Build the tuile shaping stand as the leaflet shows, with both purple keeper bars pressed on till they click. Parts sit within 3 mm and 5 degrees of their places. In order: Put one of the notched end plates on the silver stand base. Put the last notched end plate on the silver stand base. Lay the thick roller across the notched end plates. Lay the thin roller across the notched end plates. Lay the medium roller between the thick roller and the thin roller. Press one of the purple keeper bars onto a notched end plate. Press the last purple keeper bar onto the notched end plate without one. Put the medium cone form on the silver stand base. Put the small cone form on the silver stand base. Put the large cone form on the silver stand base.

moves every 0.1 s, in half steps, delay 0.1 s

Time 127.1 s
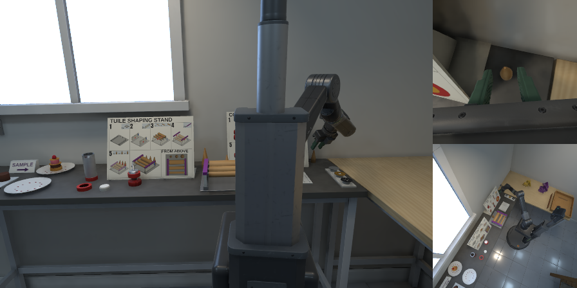C515 R633601602481579558595500531036e597515500

hold
R496510503
R495522507
R495530511500498498500
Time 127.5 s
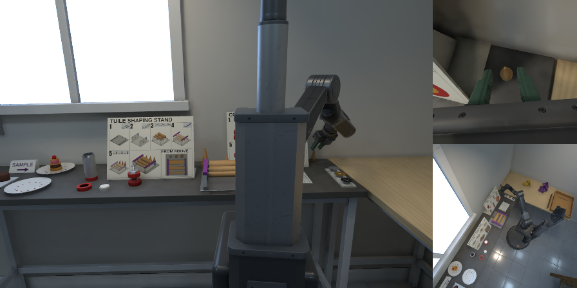C515 R632603602481579558595500531036e597515500

R495530511
R495526509
R495520507
R495516505
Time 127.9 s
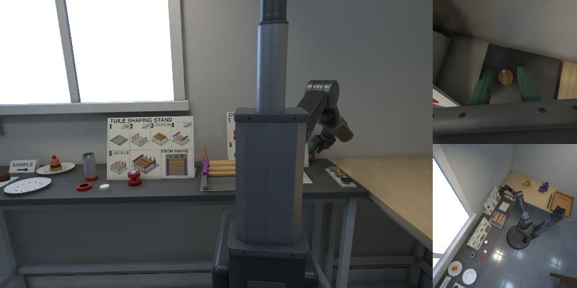C515 R632609605481579558595500532036e598520503

R496510503
hold
hold
R498498498500500500464
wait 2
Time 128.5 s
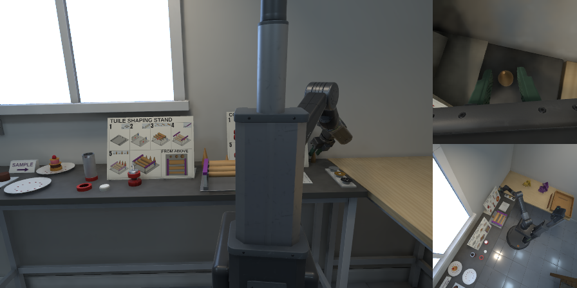C515 R631611605481579558595500532036e598522504

hold
hold
hold
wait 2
R499480492
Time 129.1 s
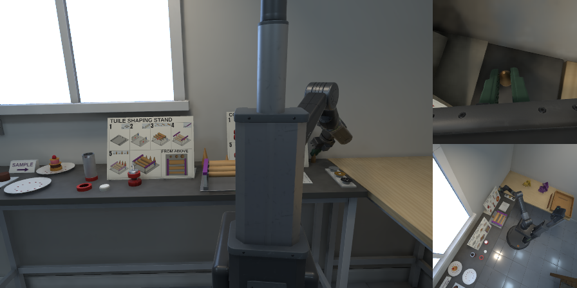C515 R631611605481579558595500532016e598522504

R500460484500498500500
R497444462500496502500
R492442439500494502500
R480436424500494502500
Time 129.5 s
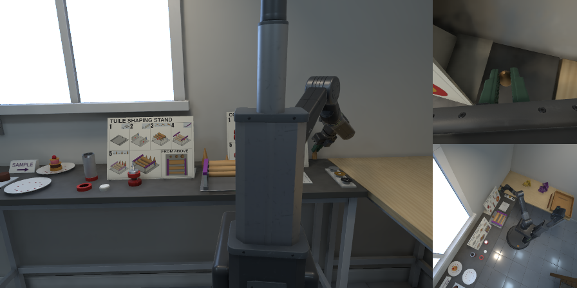C515 R631603600479579558594500533016e597516501

R461436420501492504500
R443440425503488506500
R426446431503486506500
R412454443503486506500
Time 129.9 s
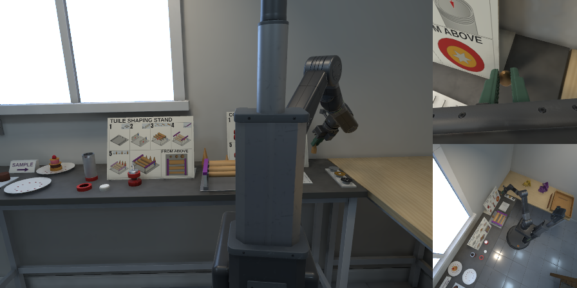C515 R623590584473577558592502540016e592500490

R401460455505486505500
R394466466505486505500
R391470472503486506500
R390476476503484506500
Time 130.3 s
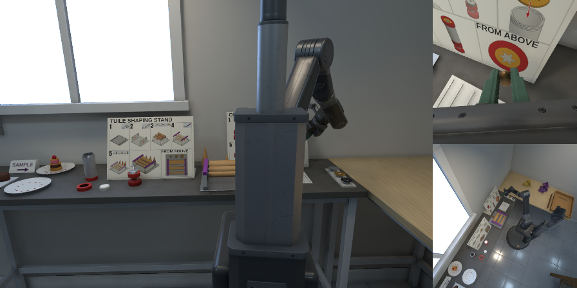C515 R602582575465574557588504548016e581487482

R388480481503484506500
R387482485503486504500
R387482485503486504500
R387484485503484504500
